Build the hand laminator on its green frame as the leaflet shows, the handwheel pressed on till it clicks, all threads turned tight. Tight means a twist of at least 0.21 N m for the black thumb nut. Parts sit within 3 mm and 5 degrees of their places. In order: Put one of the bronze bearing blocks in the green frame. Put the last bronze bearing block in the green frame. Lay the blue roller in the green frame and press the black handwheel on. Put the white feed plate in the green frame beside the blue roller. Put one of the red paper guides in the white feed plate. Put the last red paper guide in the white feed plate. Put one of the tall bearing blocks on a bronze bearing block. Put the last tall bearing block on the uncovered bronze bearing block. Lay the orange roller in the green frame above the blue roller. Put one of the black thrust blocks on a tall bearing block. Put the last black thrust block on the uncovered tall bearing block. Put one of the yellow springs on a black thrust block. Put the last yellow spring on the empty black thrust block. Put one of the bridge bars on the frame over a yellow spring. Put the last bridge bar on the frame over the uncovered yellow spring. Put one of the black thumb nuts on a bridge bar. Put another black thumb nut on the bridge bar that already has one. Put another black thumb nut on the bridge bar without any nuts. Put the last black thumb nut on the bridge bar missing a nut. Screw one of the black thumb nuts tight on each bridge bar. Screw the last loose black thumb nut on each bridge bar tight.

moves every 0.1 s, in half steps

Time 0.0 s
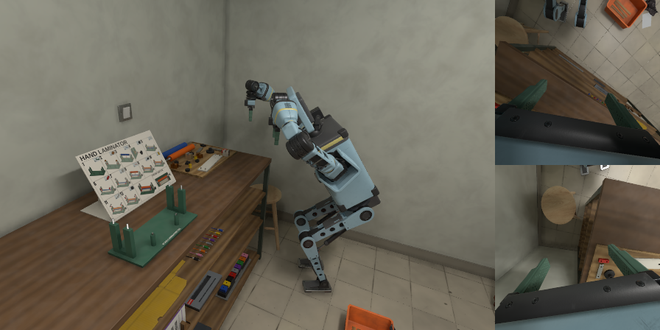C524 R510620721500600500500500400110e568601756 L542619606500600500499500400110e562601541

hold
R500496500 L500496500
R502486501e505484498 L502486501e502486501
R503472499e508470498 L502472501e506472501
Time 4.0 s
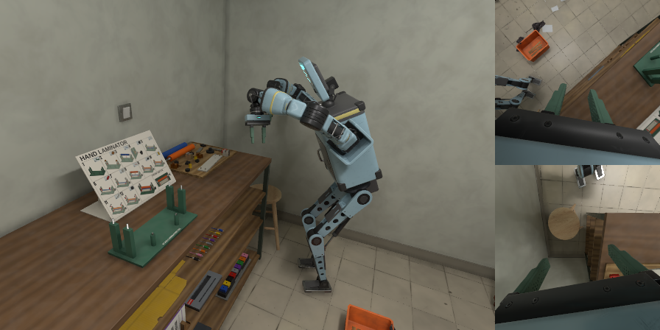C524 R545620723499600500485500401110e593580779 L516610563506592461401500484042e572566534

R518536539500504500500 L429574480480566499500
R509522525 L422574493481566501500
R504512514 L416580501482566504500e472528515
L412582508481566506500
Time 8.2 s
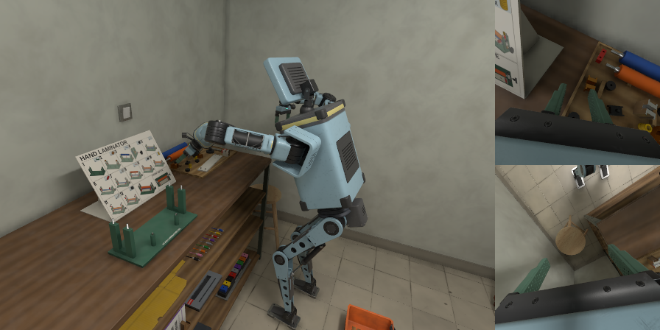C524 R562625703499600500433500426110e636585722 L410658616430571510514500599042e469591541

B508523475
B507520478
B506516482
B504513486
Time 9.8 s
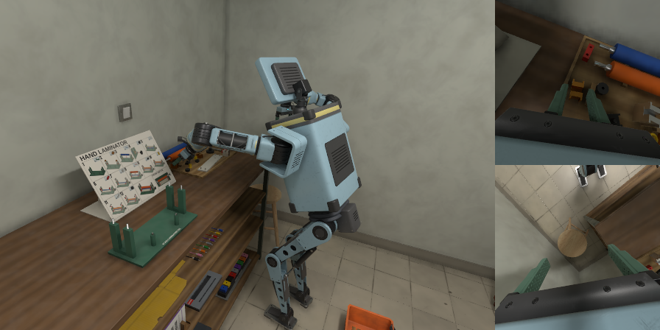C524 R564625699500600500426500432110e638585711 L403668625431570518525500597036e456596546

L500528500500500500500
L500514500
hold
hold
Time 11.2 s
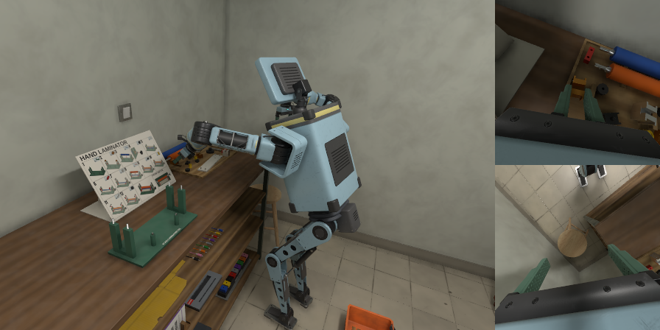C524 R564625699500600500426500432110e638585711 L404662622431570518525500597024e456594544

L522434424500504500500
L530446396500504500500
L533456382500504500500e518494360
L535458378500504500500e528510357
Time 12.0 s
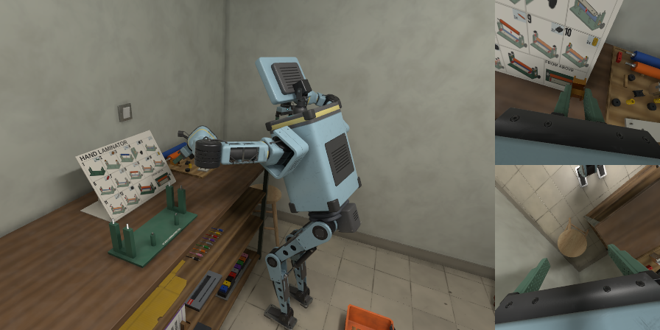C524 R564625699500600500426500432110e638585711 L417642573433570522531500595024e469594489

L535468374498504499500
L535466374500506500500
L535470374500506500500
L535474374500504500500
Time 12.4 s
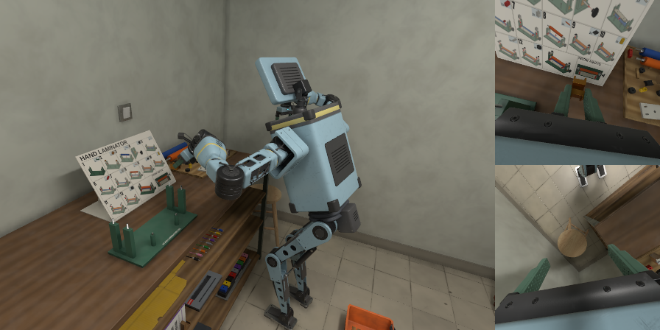C524 R564625699499600500426500432110e638585711 L424635546434571525535499594024e490610465

L535478374498504499500
L534482376498504499500
L532486388500504500500
L525490405499504502500e582540487
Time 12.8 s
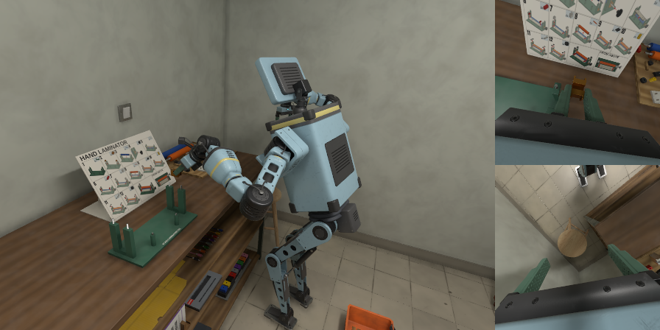C524 R564625699499600500426500432110e638585711 L431631521435571527538499592024e514623456

L517498434e558530492
L510506460e539518496
L505508482e520506497
L501502494500500500500e504506502
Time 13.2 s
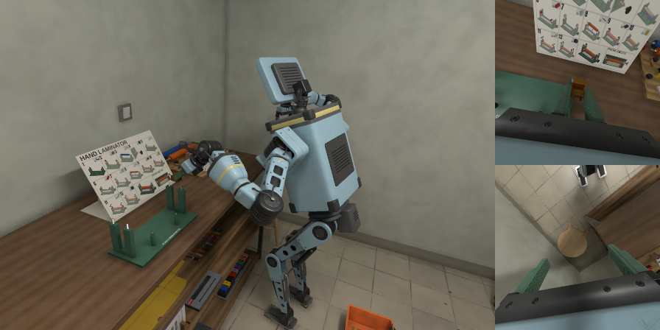C524 R564625699500600500426500432110e638585711 L433632514435571527539500592024e523628455

Le500500500
hold
hold
L498510492
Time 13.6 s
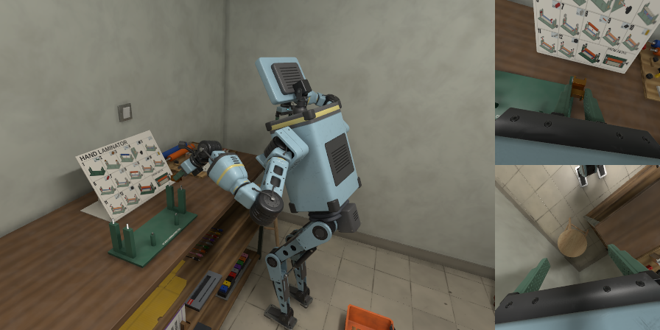C524 R564625699500600500426500432110e638585711 L433632514435571527539500592024e523628455

L495524484
L497530485
L499528493
L501518498
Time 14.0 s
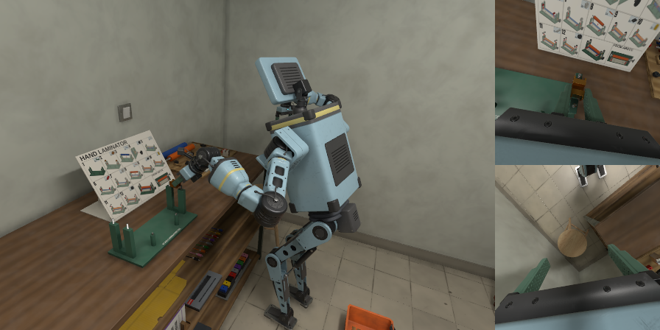C524 R564625699500600500426500432110e638585711 L432639511435571528539500592024e527629454

hold
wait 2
L500500500
L500504500
L501506498500498500500
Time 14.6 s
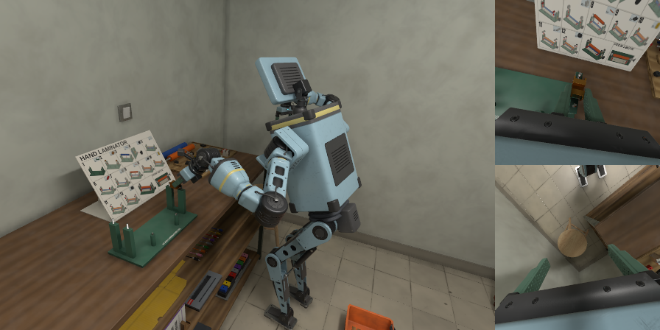C524 R564625699500600500426500432110e638585711 L432639511435571527539500592024e527629454

L501506498
hold
hold
hold
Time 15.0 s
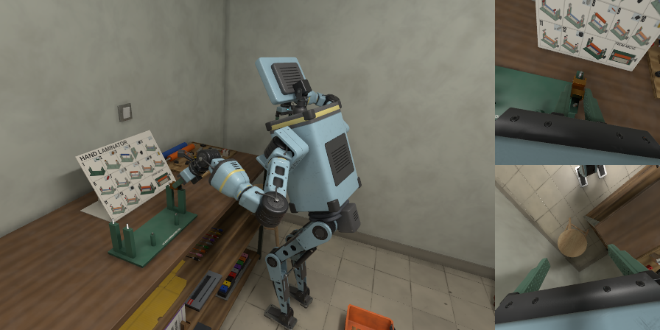C524 R564625699500600500426500432110e638585711 L432640511434571527538500592024e528629454

L500514500
L500528500
L500540500e515494497
L502546501e517482493
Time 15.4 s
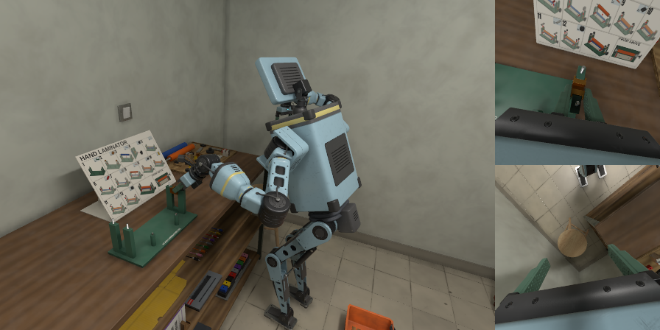C524 R564625699500600500426500432110e638585711 L432647511435571527538500592024e530629454

L502548501e517484493
L502548501e514486494
L501550498e506482497
L501550498e503476495
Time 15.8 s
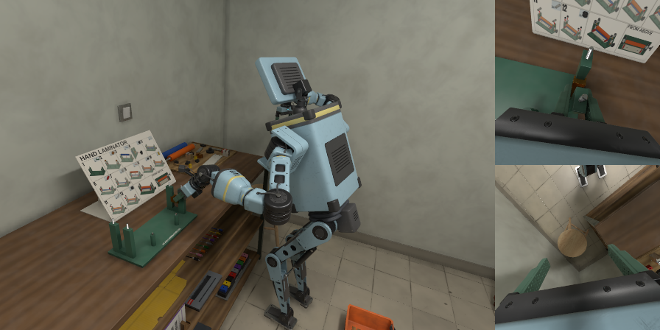C524 R564625699499600500426500432110e638585711 L432658511434571527538500592024e532625453

L500540500e499470493
L500530500e494470494
L502522501e496476495
L501516498e496484498
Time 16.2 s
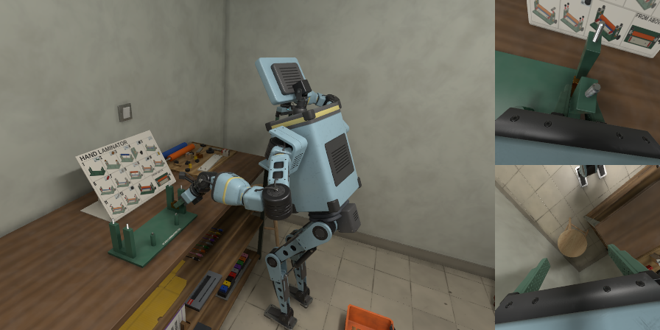C524 R564625699500600500426500432110e638585711 L432664511435571527538500592024e531619452

Le498492499
hold
hold
hold
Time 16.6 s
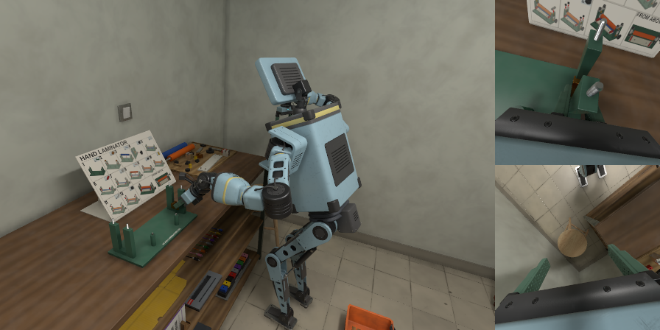C524 R564625699499600500426500432110e638586711 L432665511434570527538500592024e531618451

L500502500500500500510
L500502500500500500507
L500500500
hold
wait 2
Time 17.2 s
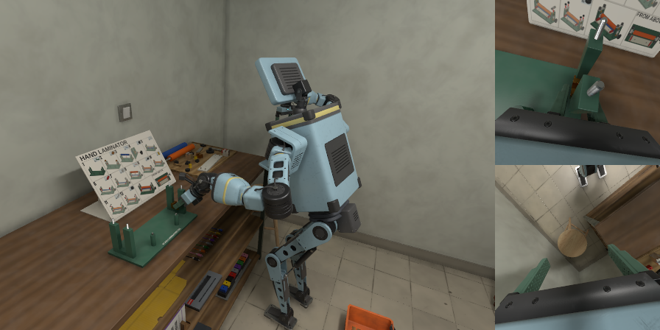C524 R564625699499600500426500432110e638586711 L432665511434570527538500592031e531618451

L500484500
L500464500
L500442500e499488497
Re500498500 L500422500e498488499
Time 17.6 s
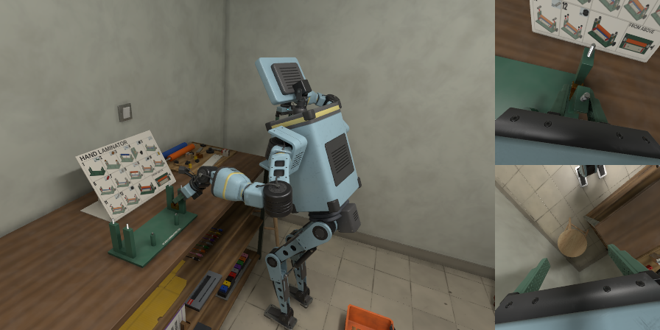C524 R564624699499600500426500432110e638585711 L432656511434570527538500592031e532616451

Re500500500 L500400500e494486499
L499390506500500500507e484484501
L499404540500502500500e458484503
L497432578500506500500e430484508
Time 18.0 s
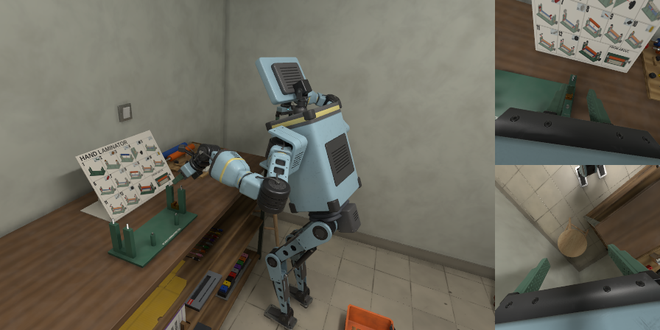C524 R564624699499600500426500432110e638585711 L432635517435571528539500592038e527613451

L496470606500508500500e413480515
L495498620500508500500e402478523
L497510625500508500500e392482533
L499512626500508500500e388480545
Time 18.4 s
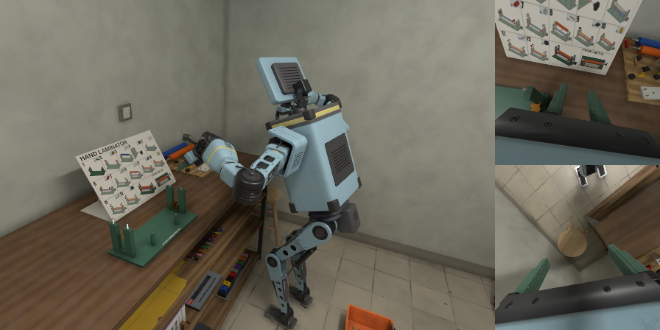C524 R564624699499600500426500432110e638585711 L432633542437571532545500589038e507609456

L499516626500508500500e387478556
L499520626500508500500
L496518627500508500500
L497520625500510500500
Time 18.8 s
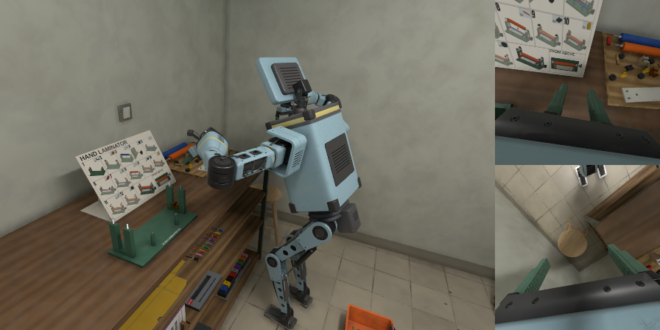C524 R564625699500600500426500432110e638585711 L432638570439571535550500587038e482604471

L497520625500510500500
L498520623500508500500e418488604
L500522624502508501500e430490608
L499522626502508501500e439496610
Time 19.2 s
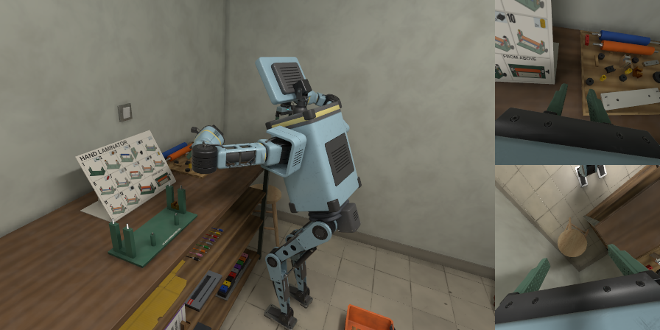C524 R564625699499600500426500432110e638585711 L432643597441571539555500583038e465602494

L500528624500508500500e449502618
L498526623500508500500
L498526623500510500500
L498528623500510500500
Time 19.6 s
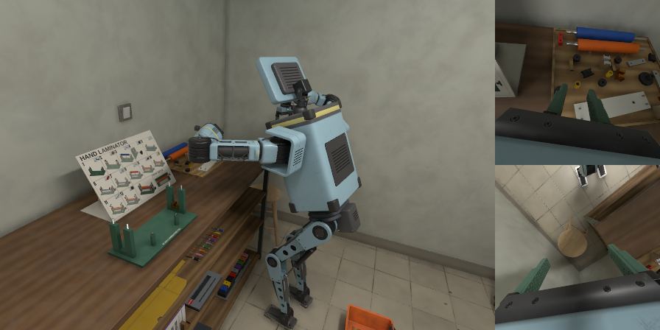C524 R564625699500600500426500432110e638585711 L433649624444571543561500580038e456603520

L498528623500508500500
L498528623502508501500
L497528621502510501500
L497528616500508500500e514512607
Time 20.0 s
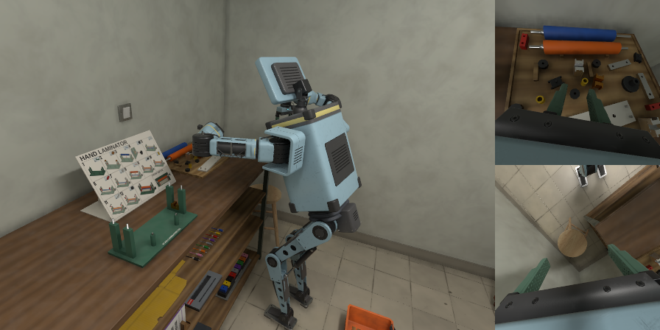C524 R564625699500600500426500432110e638585711 L433655650447571546565500576038e456607545

L497524600500506500500
L497520582501506503500
L498514560502506501500
L498510538
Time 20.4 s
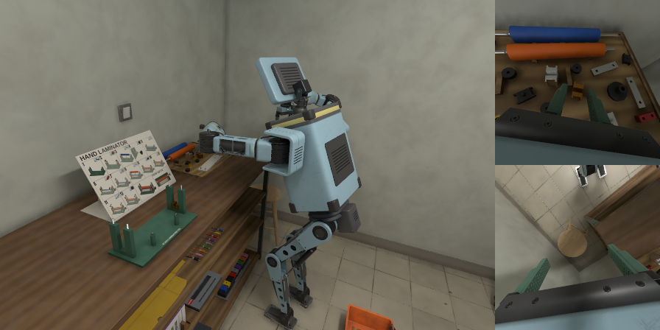C524 R564625699500600500426500432110e638585711 L433659667449571548568500573038e460610562

L496504516
hold
L498498499
hold
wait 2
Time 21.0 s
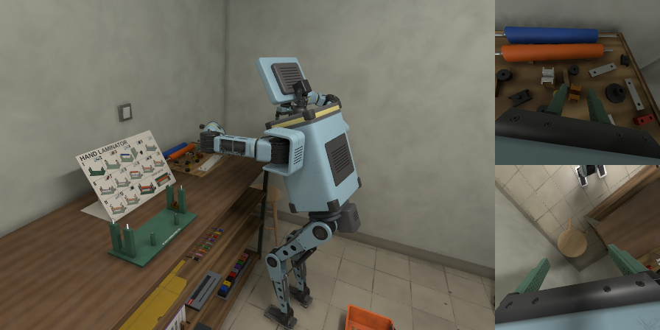C524 R564625699499600500426500432110e638585711 L433659668449571548568499573038e461610564

L500518500499500502494
L499536502
L499548502
L498546499
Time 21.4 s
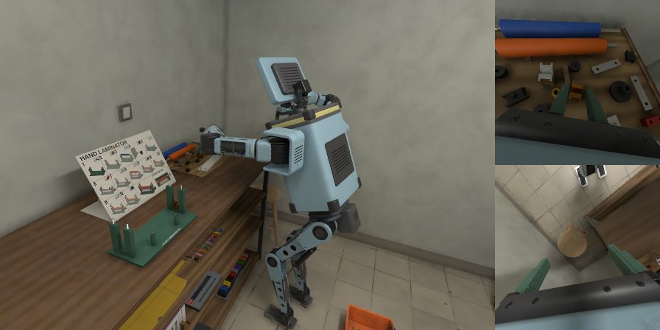C524 R564625699500600500426500432110e638585711 L433665668448571548568500573032e461613565

L501540498
L500526500
L500514500
hold
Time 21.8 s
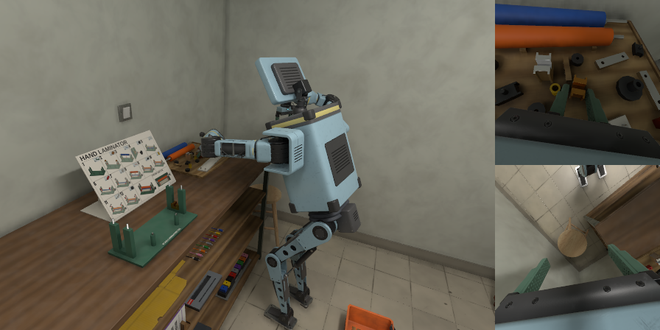C524 R564625699499600500426500432110e638585711 L433672668448571548568500573032e462617565

L500500500
hold
L500500500500502500468
hold
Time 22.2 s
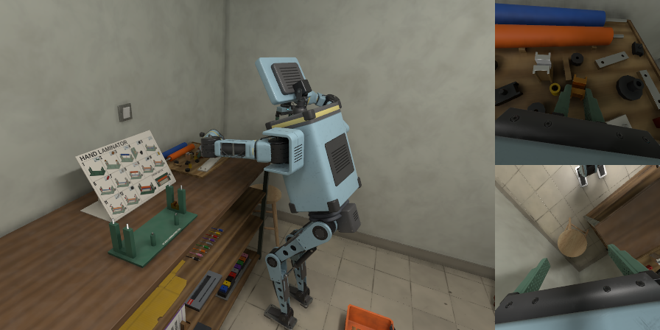C524 R564625699499600500426500432110e638585711 L433672668448571548569500573024e462617565

L500500500
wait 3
L500484500
L499464497
L500442482500498500500
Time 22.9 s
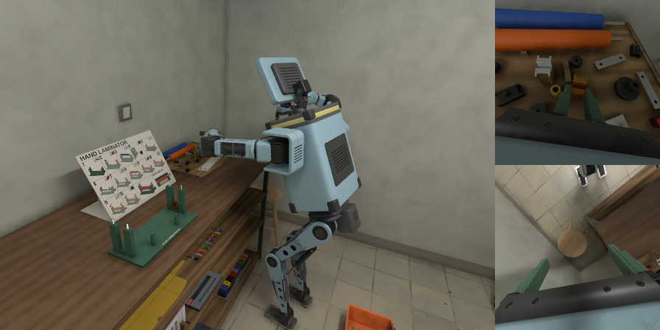C524 R564625699500600500426500432110e638585711 L433668668449571549569500572024e461615564

L501434460500496500500e483458459
L500440432502496501500
L499454409500496500500
L498466397500494500500
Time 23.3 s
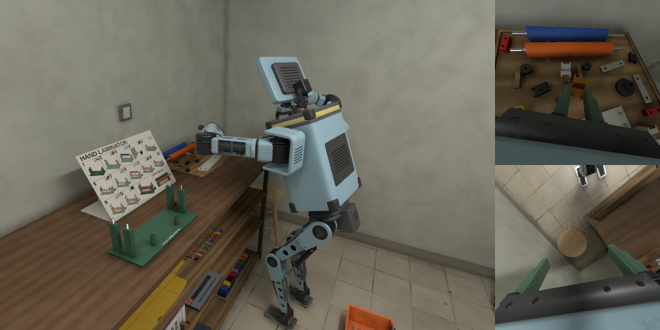C524 R564625699499600500426500432110e638585711 L433657654447571547567500574024e457608551

L499464395500494500500
L500470394
L500470394500496500500
L500472394500494500500
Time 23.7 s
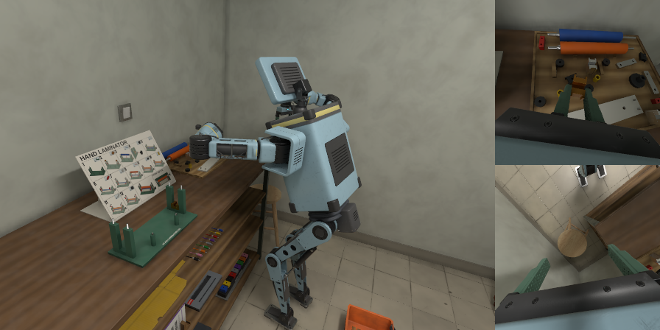C524 R564625699499600500426500432110e638585711 L432649632445570545564500577024e455604529

L500472394500494500500
L498472393500494500500e522482399
L500472394500494500500
L501474392498494499500
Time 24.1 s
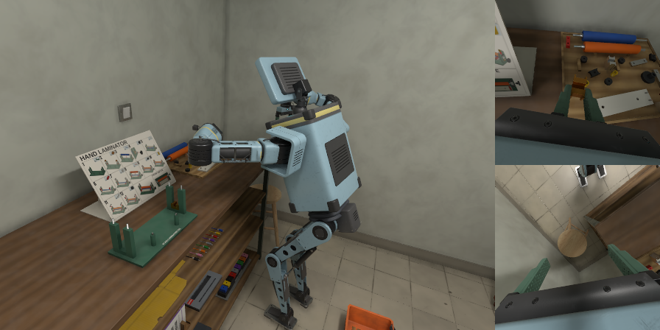C524 R564625699500600500426500432110e638585711 L431643609443570543561500579024e459602507

L499474391498494499500
L498476393500494500500
L500478394500494500500
L500478394500494500500
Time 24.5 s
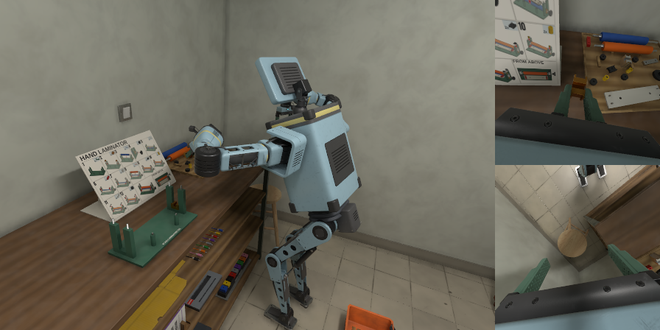C524 R564625699499600500426500432110e638585711 L431638585442571540557501582024e470602486

L499480391500494500500
L499482391500494500500
L501484392500496500500
L500484394500496500500e587518433
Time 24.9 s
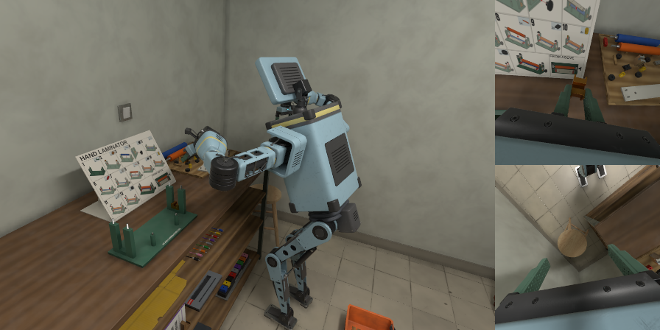C524 R564625699499600500426500432110e638585711 L430634562440570538554500584024e487604467

L500486394500494500500e589524443
L500488402500494500500e582522455
L498492413500494500500e572518466
L499494434
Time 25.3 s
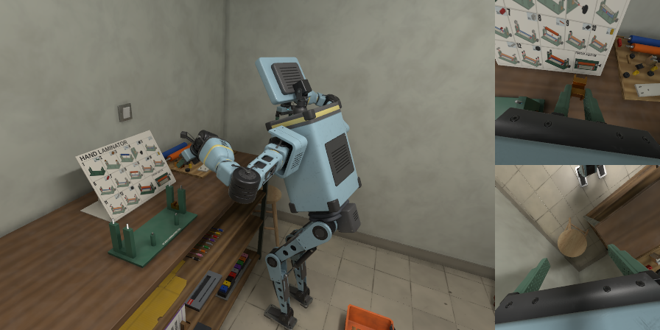C524 R564624699499600500426500432110e638585711 L430632543439570536551500586024e505609457

L500496457
L500496479
hold
hold
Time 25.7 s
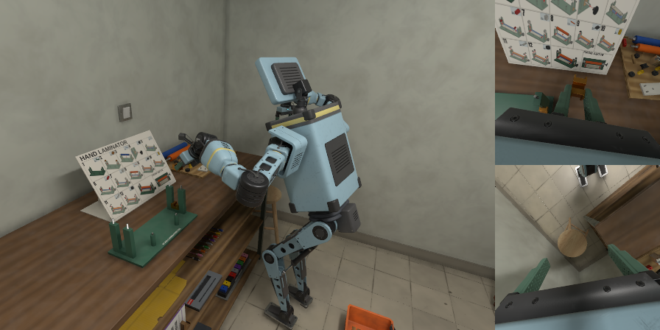C524 R564625699500600500426500432110e638585711 L430631535439571535550500586024e510610455

hold
hold
B499503501
B499508502
B498512503
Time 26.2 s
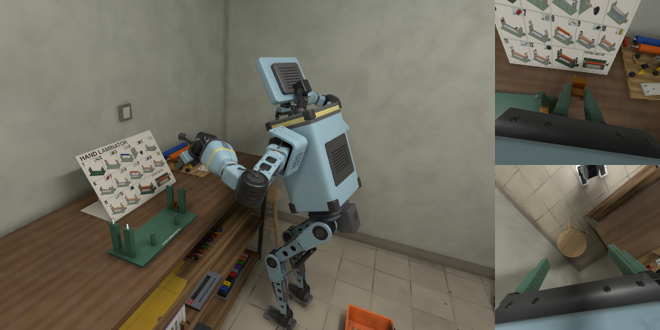C524 R563625698499600500427500432110e637585710 L429631533438571535550501587024e509610454

B497516504
B496520505
B496523506
B495526506
